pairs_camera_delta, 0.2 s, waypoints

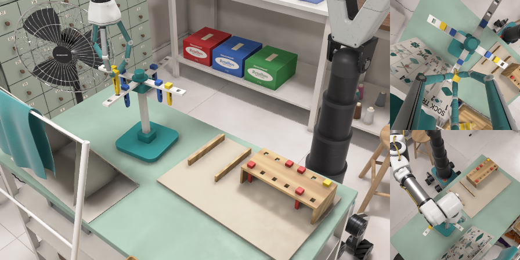R -225 -164 1165, 3 79 61, 85 30 -43, 14, tips 0 -10 199, 13 8 199, -12 7 199. Base. Camera 907, -2 -79 -61

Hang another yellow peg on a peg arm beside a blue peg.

position x=+0 y=+8 z=+6 grip=-14 thumb thumb_x=+0 thumb_y=+11 thumb_z=-4 index index_x=-17 index_y=-9 index_z=-6 middle middle_x=+17 middle_y=-8 middle_z=-7 | base forward=+0 left=+0 turn_left=+0.0
